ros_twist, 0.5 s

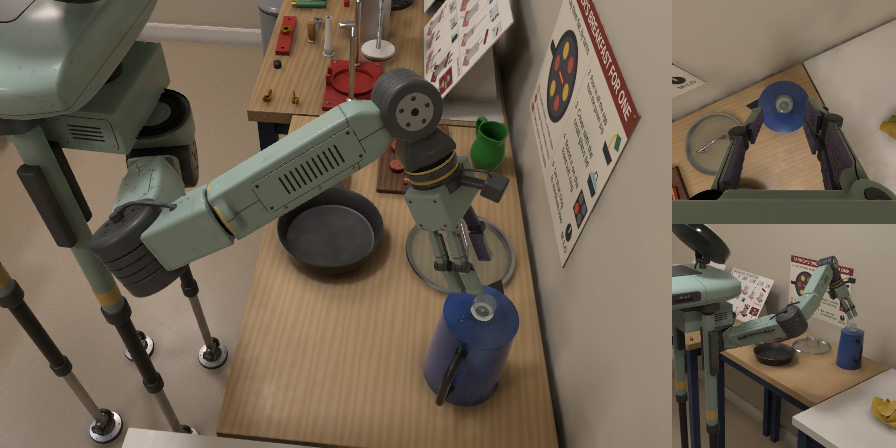R 756 -232 268, 46 -20 -86, -40 -92 0, 53. Base. Camera 637 -714 868, -9 66 -75, 99 14 1

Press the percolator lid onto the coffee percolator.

twist: {linear: {x: -0.026, y: 0.011, z: 0.045}, angular: {x: 0.00, y: 0.00, z: 0.00}}
gripper: {position: 0.053}
cmd_vel: {linear: {x: 0.000, y: 0.000}, angular: {z: 0.000}}
